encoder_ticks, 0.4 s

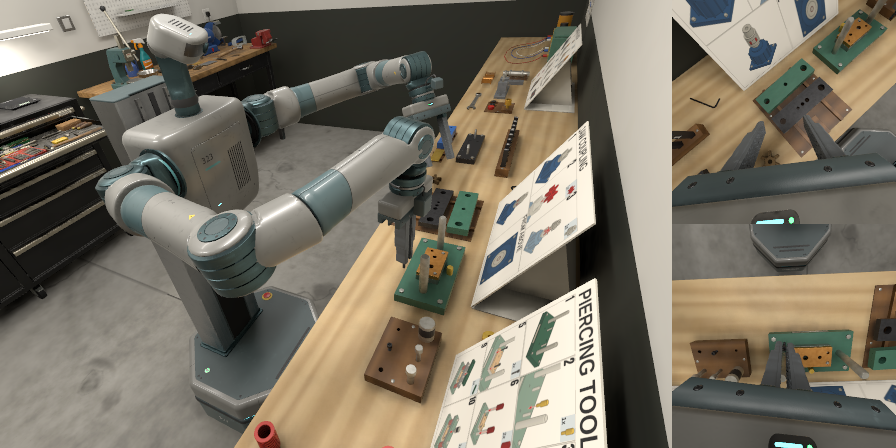R joints 97 21 -83 86 -84 100 -102, 644 -73 104, -1 0 -100, 20 98 0, 8. L joints 92 65 -74 112 -89 79 13, 618 328 129, 37 -27 -89, -57 -82 1, 71. Torso joints 595. Base. Camera 815 -636 629, -41 70 -59, 89 44 -10
3155,2288,1105,3031,1096,3188,885,8,3092,2788,1209,3325,1041,2952,2198,71,595,0,0,2048

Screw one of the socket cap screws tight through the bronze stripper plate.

3156,2205,1112,2946,1083,3190,644,0,3092,2788,1209,3325,1041,2952,2199,71,595,0,0,2048
